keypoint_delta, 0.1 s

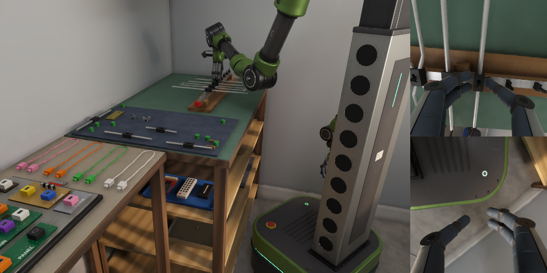R 627 845 1331, -7 99 10, -59 -12 79, 30, tips 0 -24 146, 12 23 147, -12 23 147. L 66 394 1519, -1 100 -1, 30 1 95, 23, tips 0 20 145, 12 -19 146, -12 -19 146. Base. Camera 1260, 0 42 91, 100 0 0

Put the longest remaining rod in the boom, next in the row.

R500500500497499504503501496t500500501 L500496500501500504498500495t500500500i500500500m500500500 B500500500
